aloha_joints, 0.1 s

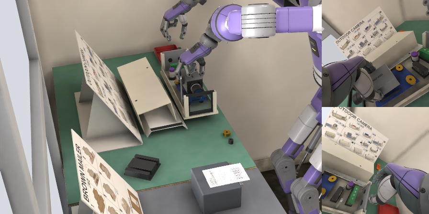R joints 114 74 -90 126 57 -75 68, 474 -280 146, 0 0 -100, 98 -19 0, 32, tips 15 23 125, 24 71 126, 6 71 125, -10 40 66. L joints 125 13 -113 109 56 -72 105, 481 -50 84, 0 0 -100, -100 2 0, 50, tips 15 -15 125, 24 -80 125, 7 -80 125, -10 -42 56. Torso joints 461. Base. Camera 908 1471 959, -17 -83 -53, -97 24 -6
[2.178, 0.220, -1.979, 1.899, 0.986, -1.264, 1.836, 0.52, 0.015, -0.015, 0.125, 0.024, -0.080, 0.125, 0.007, -0.080, 0.125, -0.010, -0.042, 0.056, 1.985, 1.291, -1.577, 2.202, 0.995, -1.300, 1.179, 0.34, 0.015, 0.023, 0.125, 0.024, 0.071, 0.126, 0.006, 0.071, 0.125, -0.010, 0.040, 0.066, 0.461, 0.000, 0.000, 0.000]

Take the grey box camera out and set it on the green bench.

[2.211, 0.236, -1.949, 1.927, 1.025, -1.287, 1.821, 0.36, 0.017, -0.047, 0.116, 0.022, -0.063, 0.123, 0.005, -0.063, 0.121, -0.010, -0.042, 0.056, 1.985, 1.292, -1.578, 2.205, 0.994, -1.301, 1.181, 0.33, 0.015, 0.024, 0.125, 0.024, 0.071, 0.126, 0.006, 0.071, 0.125, -0.010, 0.040, 0.065, 0.461, 0.000, 0.000, 0.000]
